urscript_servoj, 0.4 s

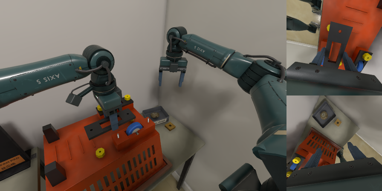R joints 92 57 -77 76 -92 104 -128, 517 -400 368, 0 1 -100, -54 -84 0, 83. L joints 98 -1 -87 79 -83 94 -3, 428 -85 351, 0 0 -100, 99 13 0, 55. Torso joints 417. Base. Camera 108 -41 663, 73 -38 -57, -46 -89 0
servoj([1.6024, 0.9909, -1.3456, 1.3272, -1.6088, 1.8202, -2.2330]) # right
rq_move(62) # right
servoj([1.7090, -0.0104, -1.5260, 1.3784, -1.4431, 1.6411, -0.0489]) # left
rq_move(129) # left
set_torso([0.417])
set_base([0.000, 0.000, 0.0000])

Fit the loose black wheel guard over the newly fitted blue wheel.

servoj([1.6026, 0.9899, -1.3456, 1.3271, -1.6086, 1.8205, -2.2321]) # right
servoj([1.7054, -0.2342, -1.5300, 1.1824, -1.4473, 1.6231, -0.0308]) # left
rq_move(136) # left
set_base([0.000, 0.000, 0.0001])
